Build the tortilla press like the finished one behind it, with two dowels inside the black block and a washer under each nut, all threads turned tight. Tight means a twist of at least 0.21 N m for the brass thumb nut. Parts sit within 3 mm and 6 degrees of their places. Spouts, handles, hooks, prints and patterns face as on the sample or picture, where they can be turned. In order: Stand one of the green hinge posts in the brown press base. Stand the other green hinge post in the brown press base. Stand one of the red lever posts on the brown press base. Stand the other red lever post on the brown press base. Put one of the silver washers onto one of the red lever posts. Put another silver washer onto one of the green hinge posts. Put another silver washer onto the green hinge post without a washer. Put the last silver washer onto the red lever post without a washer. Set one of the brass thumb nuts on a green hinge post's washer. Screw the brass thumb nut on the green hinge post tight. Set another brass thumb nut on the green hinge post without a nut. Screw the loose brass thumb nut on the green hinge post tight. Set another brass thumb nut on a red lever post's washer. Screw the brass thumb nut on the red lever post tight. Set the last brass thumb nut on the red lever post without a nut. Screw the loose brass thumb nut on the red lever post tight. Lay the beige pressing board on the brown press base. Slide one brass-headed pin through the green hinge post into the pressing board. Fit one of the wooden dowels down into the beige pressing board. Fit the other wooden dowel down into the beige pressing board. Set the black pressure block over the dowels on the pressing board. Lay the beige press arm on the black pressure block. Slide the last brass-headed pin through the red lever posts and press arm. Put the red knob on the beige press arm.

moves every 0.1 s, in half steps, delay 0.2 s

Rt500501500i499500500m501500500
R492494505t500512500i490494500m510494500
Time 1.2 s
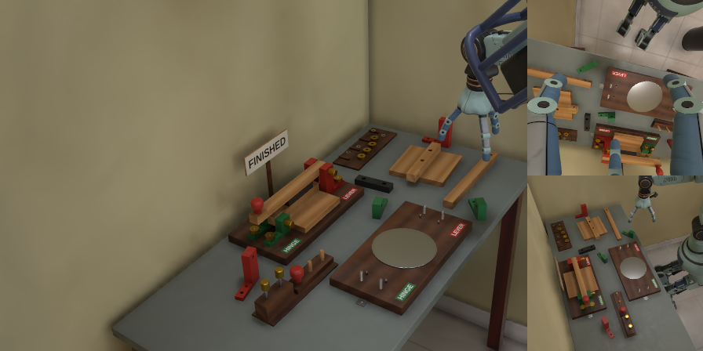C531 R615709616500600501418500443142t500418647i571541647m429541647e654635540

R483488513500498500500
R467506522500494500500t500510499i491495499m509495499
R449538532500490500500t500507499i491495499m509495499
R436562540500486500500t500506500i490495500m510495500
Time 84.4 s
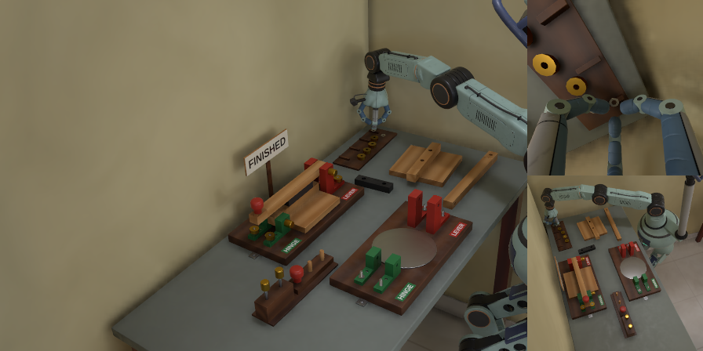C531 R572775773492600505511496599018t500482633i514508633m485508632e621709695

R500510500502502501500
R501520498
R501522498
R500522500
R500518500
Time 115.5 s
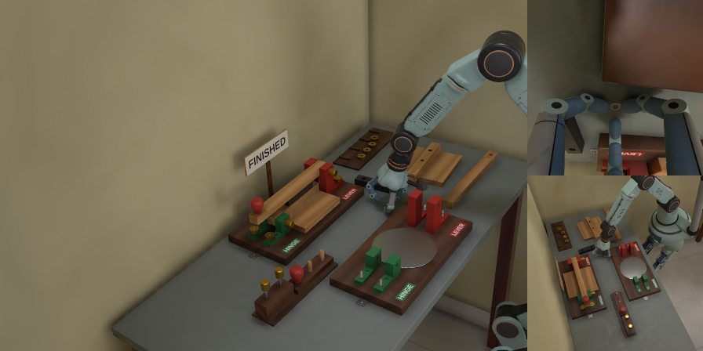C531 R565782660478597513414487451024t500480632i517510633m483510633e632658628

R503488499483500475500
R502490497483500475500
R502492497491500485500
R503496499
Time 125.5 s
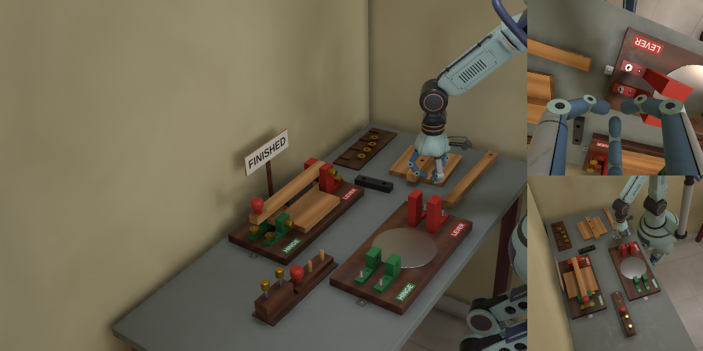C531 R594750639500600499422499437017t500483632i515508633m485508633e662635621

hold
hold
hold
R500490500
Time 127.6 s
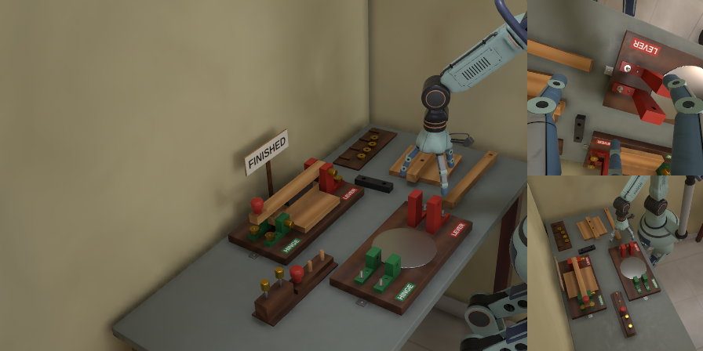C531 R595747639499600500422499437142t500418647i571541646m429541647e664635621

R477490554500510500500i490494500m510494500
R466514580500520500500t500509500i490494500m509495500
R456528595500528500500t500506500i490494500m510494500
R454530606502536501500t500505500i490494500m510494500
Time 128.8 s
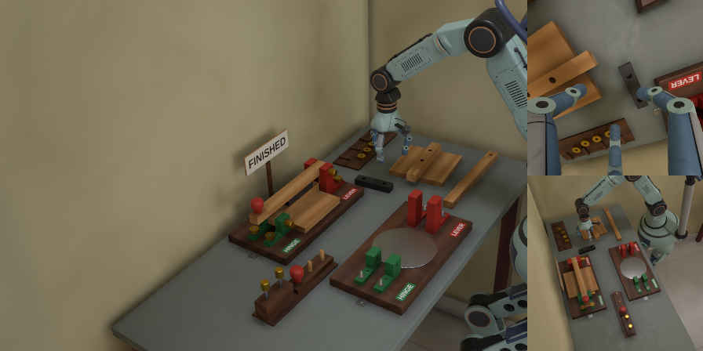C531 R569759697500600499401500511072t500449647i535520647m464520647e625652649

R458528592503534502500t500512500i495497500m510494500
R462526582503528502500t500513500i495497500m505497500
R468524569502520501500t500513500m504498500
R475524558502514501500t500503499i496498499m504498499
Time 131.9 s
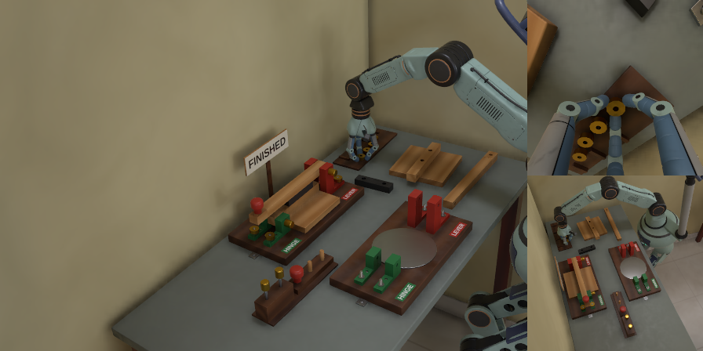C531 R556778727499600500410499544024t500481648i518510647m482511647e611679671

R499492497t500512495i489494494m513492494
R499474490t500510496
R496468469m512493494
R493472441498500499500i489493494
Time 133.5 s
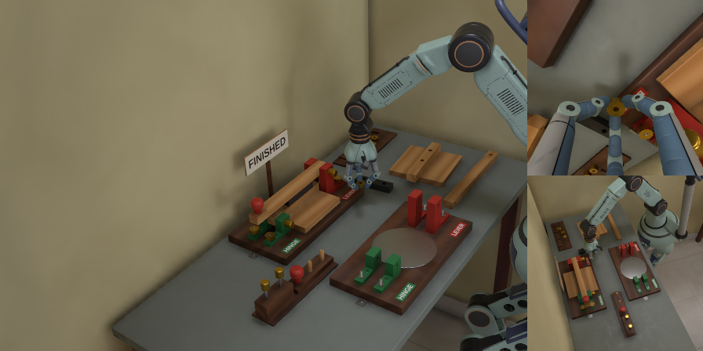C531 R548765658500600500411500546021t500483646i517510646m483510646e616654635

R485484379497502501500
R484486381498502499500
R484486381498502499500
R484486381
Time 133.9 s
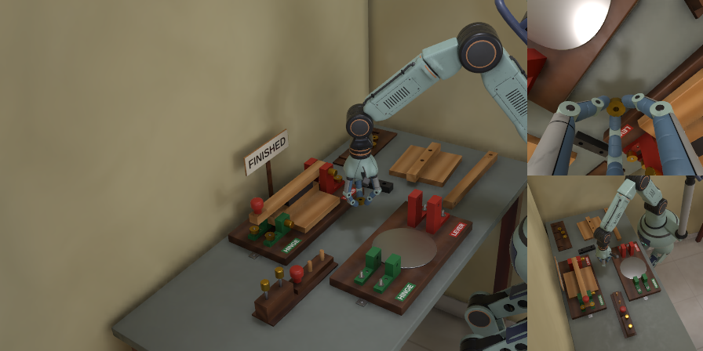C531 R545762631499600500412499548021t500483646i517510646m483510646e617652626

R484486381497502501500
R485486379t500511495i486492493m514492493
R484484383499502502500t500512495i485491492m515491492
R485486386t500513494i484491491m516491491
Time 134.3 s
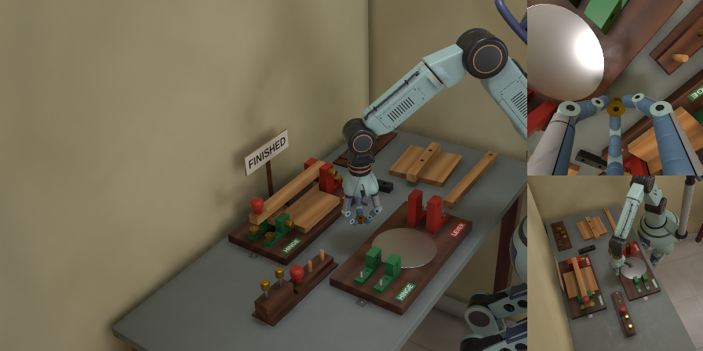C531 R541759605499600500413500549021t500483646i517510646m483510646e615653617

R486488392t500511495i486492493m514492493
R487490404498502499500t500510496i488493494m512493494
R490502423t500511495i486492493m514492493
R491522440t500512494i484491491m515491492
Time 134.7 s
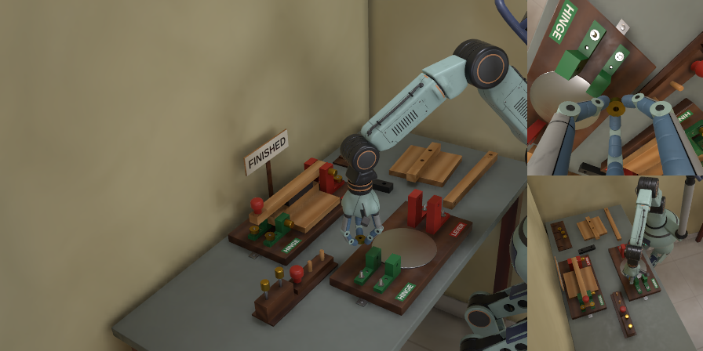C531 R538755580499600500413499550021t500483647i517510646m483510646e611656607

R495534463t500513494m516490491
R497538486t500511495i486492493m513492493
R499530497t500509496i489493494m511493494
R500516500
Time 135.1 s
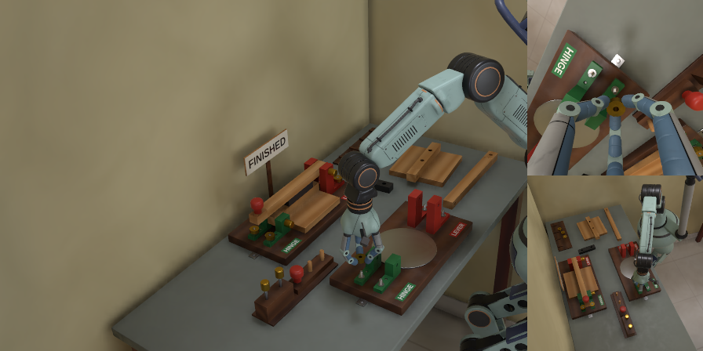C531 R537761569500600499414500551021t500483647i517510646m483510646e607661602

R500506500
Rm511493495
hold
hold
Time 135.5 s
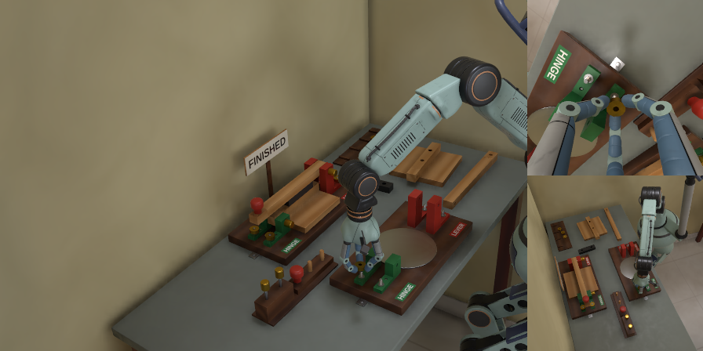C531 R537764568499600499414500551021t500483647i517510646m483510646e606661602

hold
hold
R503502502500498500500
R505502503
R503502502
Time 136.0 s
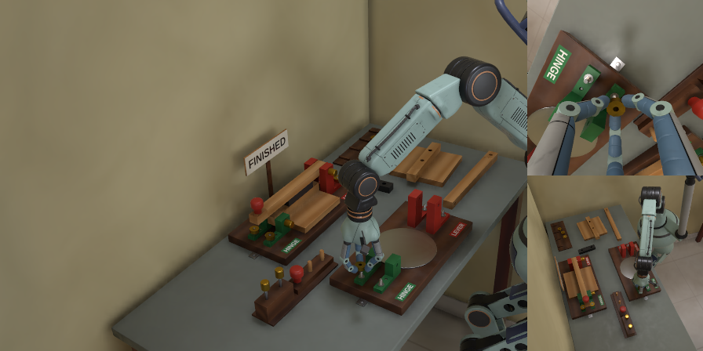C531 R537764568499600499414500550021t500483647i517510646m483510646e606661602

R500504500499500502500
R500508500
R500512500
R500514500
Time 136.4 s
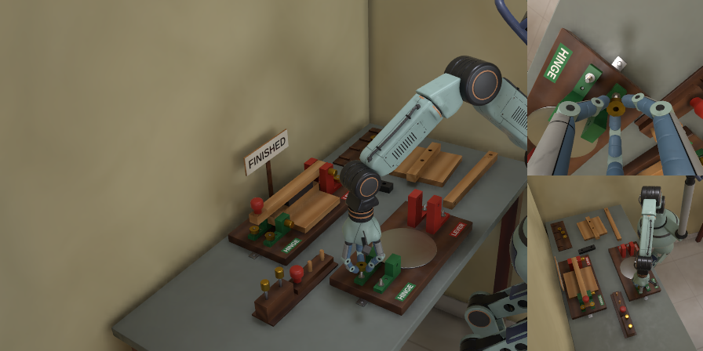C531 R537765569499600499413500550021t500483647i517510646m483510646e607661602

R500512500
R500512500
R500512500
hold
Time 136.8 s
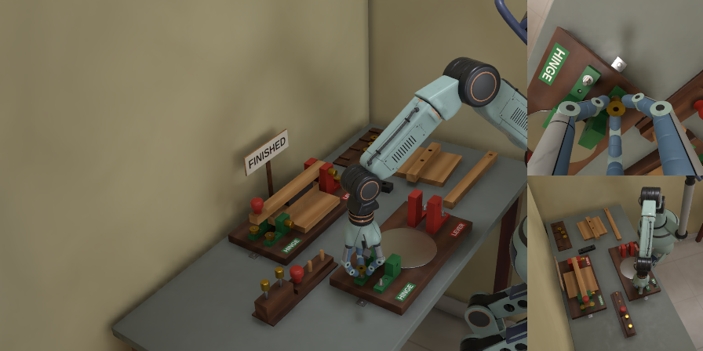C531 R537768569499600499413500550021t500483647i517510646m483510646e606662602

R502502501t500510496i487493494m512493494
Rt500511495i485492493m514492493
Rt500510496i487493494m512493494
Rt500508497i489494495m510494495
Rt500503499i496498499m503498499
Rt500499500i501500500m499500500
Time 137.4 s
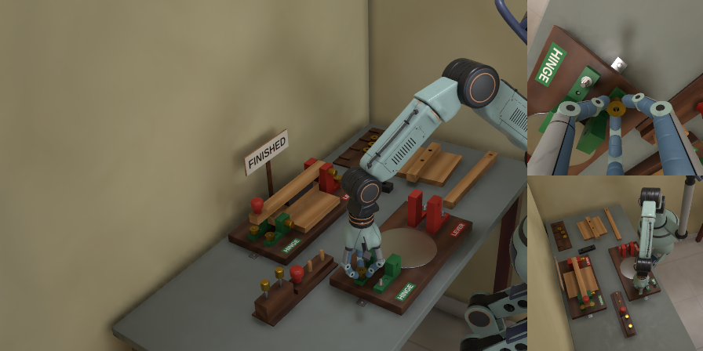C531 R537769569498600498413499550023t500482647i518510647m483511647e605662602

R500502500t500497500i503501500m497501500
Rt500495500i504502500m496502500
Rt500486500i510506500m489506500
Rt500489500i508505500m492505500
Ri505503500m495503500
Ri501501500
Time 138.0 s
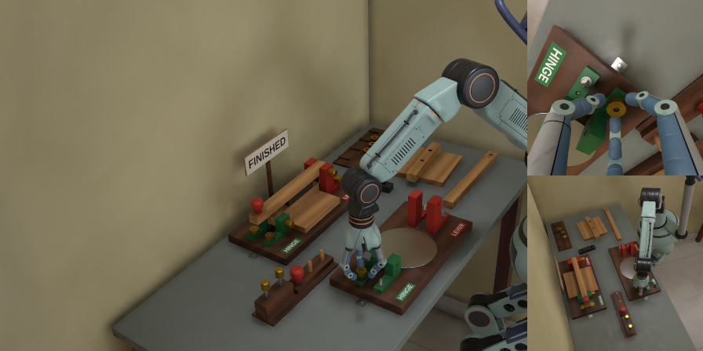C531 R537769569499600498413500550043t500470647i526515647m475515647e605662602

hold
R501500503
R503496514
R503494525503500499500
R492494535
R479498537
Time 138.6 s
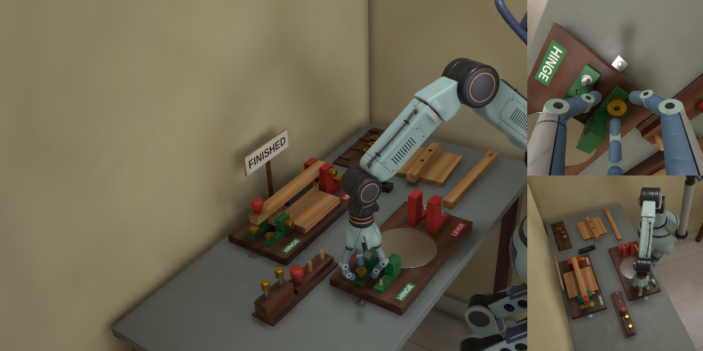C531 R538768571499600499413499550046t500469647i527516647m473516647e606661603

R479500510
R485502479
R485500464
R478500464499500502500
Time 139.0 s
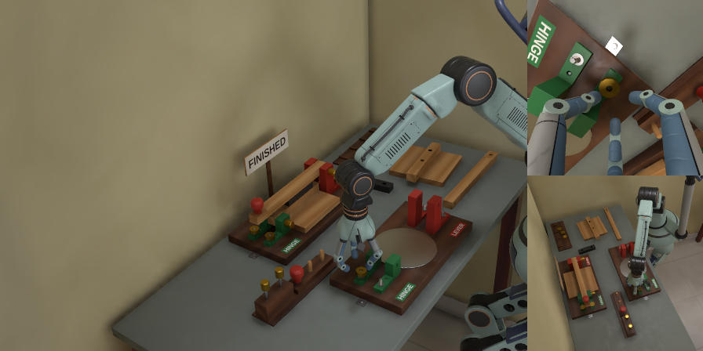C531 R534768575499600500413499550046t500469647i527516647m473516647e604663604

R462502471t500505499
R453502484t500508498
R458500525t500509498
R477500562
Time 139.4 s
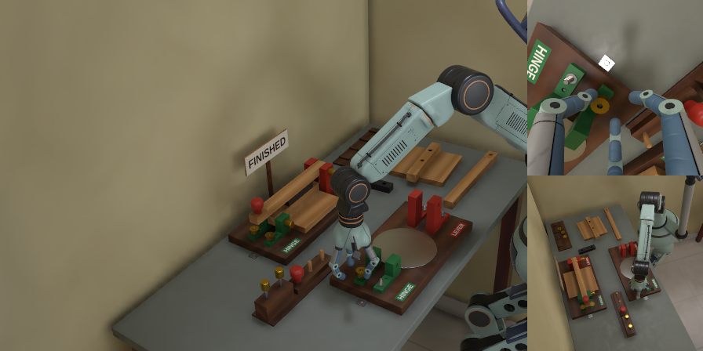C531 R529768568499600499413499550050t500464648i527516647m473516647e600669600

R522500554t500501500
R558498525t500498500
R551498487
R524500463
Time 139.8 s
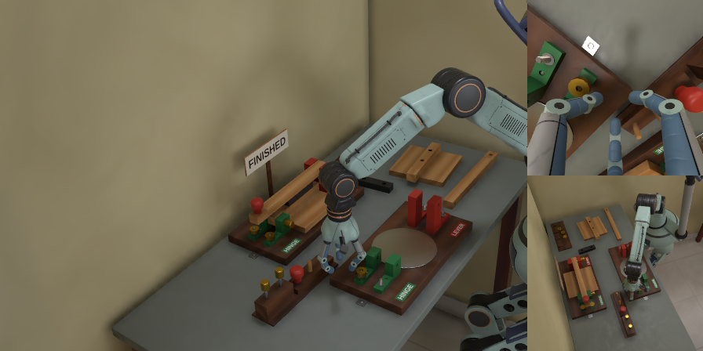C531 R528768578499600499413499550045t500471646i527516647m473516647e603664605

R498502458t500499501
R479502458
R461504468
R450502485t500507499
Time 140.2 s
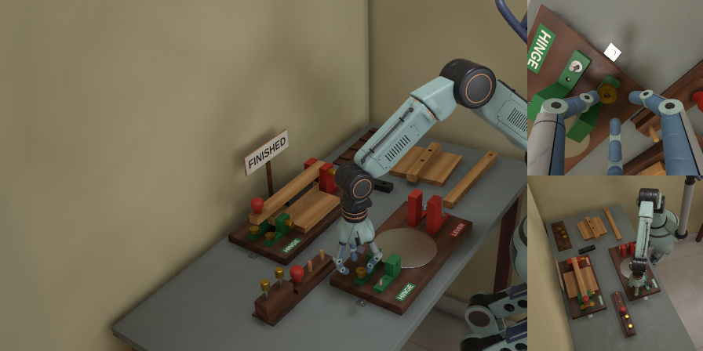C531 R533768571499600500413499549049t500464648i527516647m473516647e603665602

R456500524t500508498
R476500560t500506498
R521500556t500501499
R557498527t500499500
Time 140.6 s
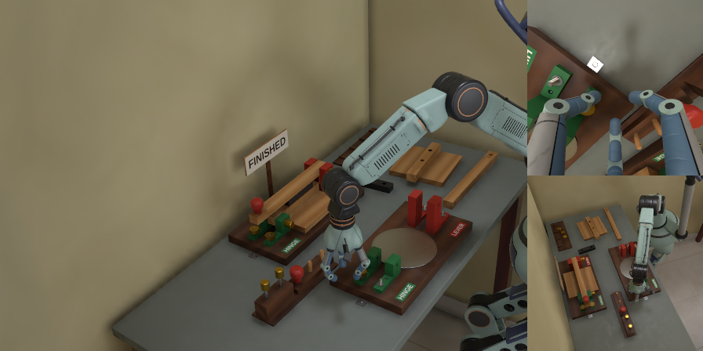C531 R525768572499600499413499550045t500470647i527516647m473516647e598670603

R551498490
R524500463
R498502458t500498501
R479500458
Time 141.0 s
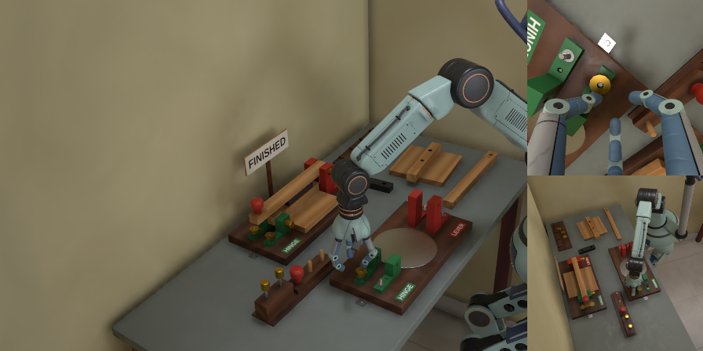C531 R534768576498600499413499550044t500471646i527516647m473516647e604663604

R462502466
R451502483t500506499
R456502524t500508498
R476500560
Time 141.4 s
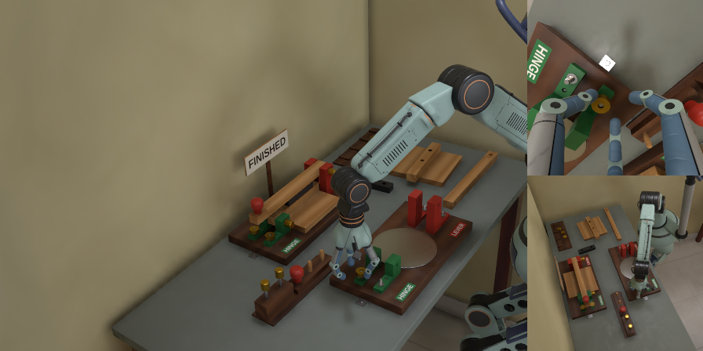C531 R529768568499600499413499549049t500464648i527516647m473516647e600669600

R521500556t500503499
R557500529t500499500
R550500489
R522500462
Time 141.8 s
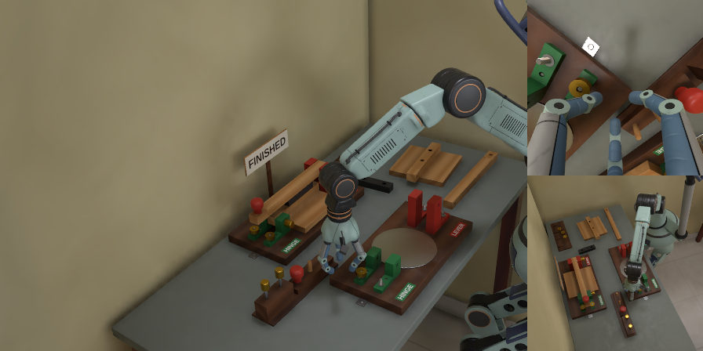C531 R529769578499600499413499550045t500471646i527516647m473516647e602665605

R498502458
R479500458t500499501
R461502468t500504500
R450500485t500506499
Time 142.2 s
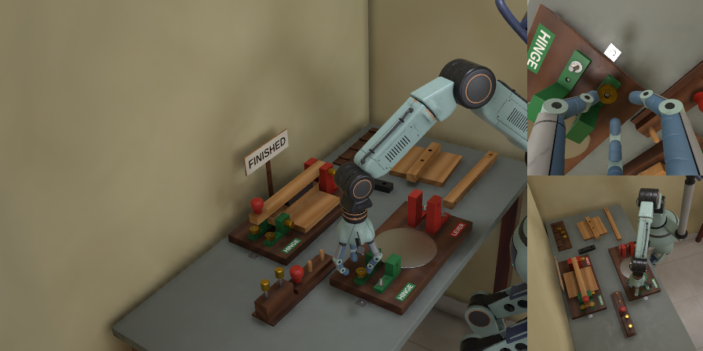C531 R534768571499600500413499549049t500464647i527516647m473516647e603665602

R456500524t500508498
R476500560t500507498
R522500554t500503499
R557500527t500499500
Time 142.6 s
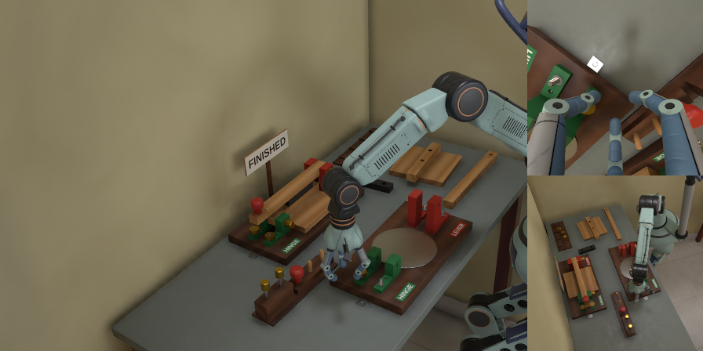C531 R525768572499600499413499550046t500470646i527516647m473516647e599669603

R550500489
R521500463
R498502458t500498501
R479500458
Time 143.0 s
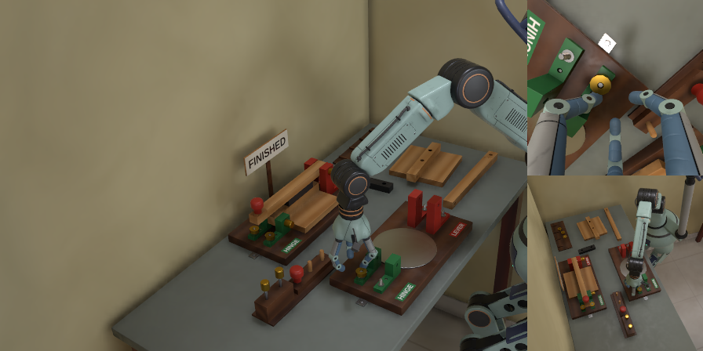C531 R534768576498600499413499550045t500471646i527516647m473516647e604663604

R462502466
R451502483t500507499
R456500524t500508498
R476500560
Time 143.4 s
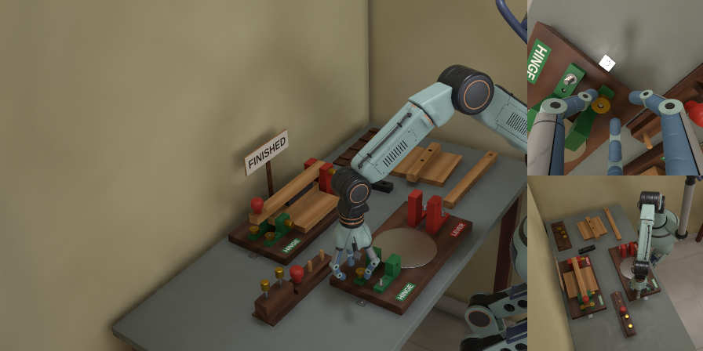C531 R529769568499600500413499549049t500464648i527516647m473516647e600669600

R519500555t500502499
R557500527t500499500
R550500489
R524500463t500498501
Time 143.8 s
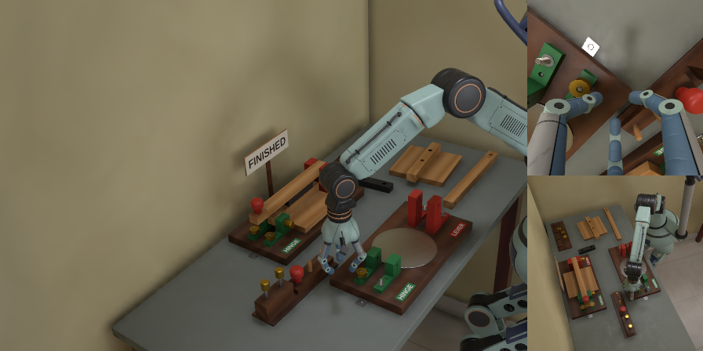C531 R528769578499600499413499550045t500471646i527516647m473516647e602665605

R498500458
R479500458
R461502468t500504499
R451502483t500506498
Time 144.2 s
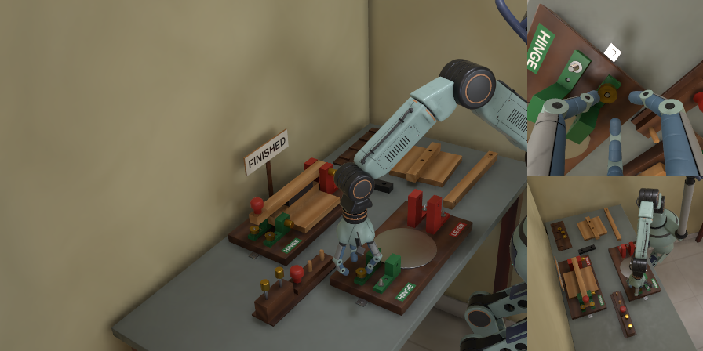C531 R534768571499600500413499549049t500464648i527516647m473516647e603665602

R458500525t500507498
R476500560t500506499
R519500555t500502500
R557500527
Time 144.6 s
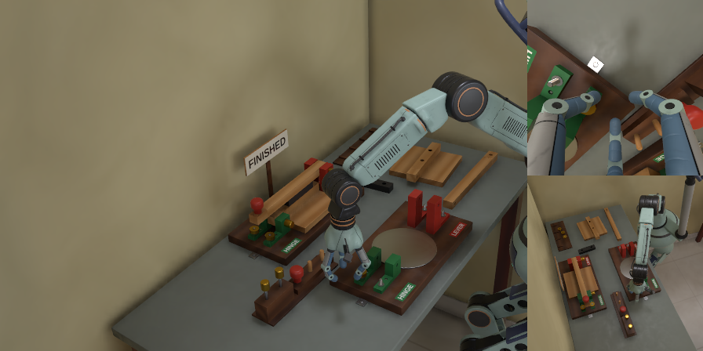C531 R525769572499600499413499550046t500469646i527516647m473516647e599669603

R550500489t500498500
R521500463
R497502460
R485500457
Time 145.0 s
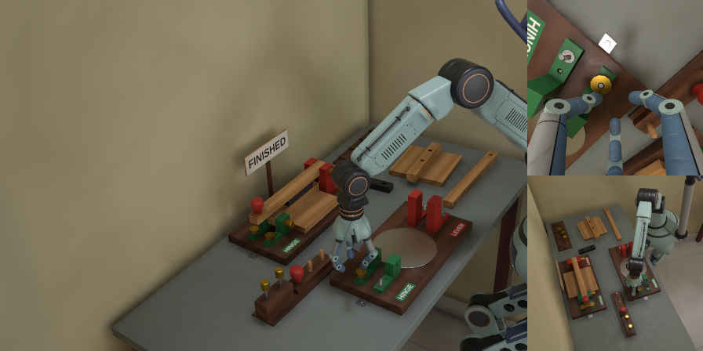C531 R534769576498600499413499550045t500471646i527516647m473516647e604663604

R485502460
R494500465t500506499
R501500479
Rt500501500
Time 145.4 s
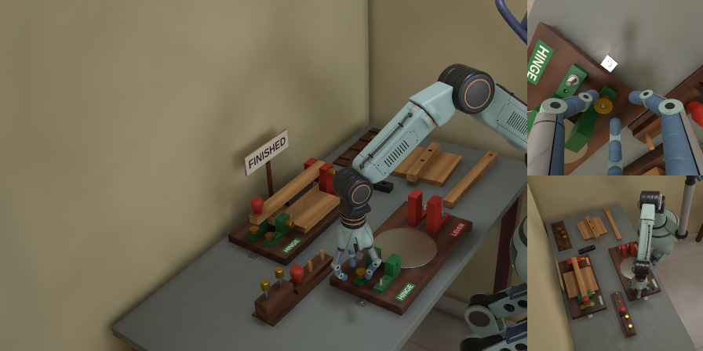C531 R532769567499600500413499549047t500468647i527516647m473516647e602666600

hold
Rt500499500
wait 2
R523500524
R538500548
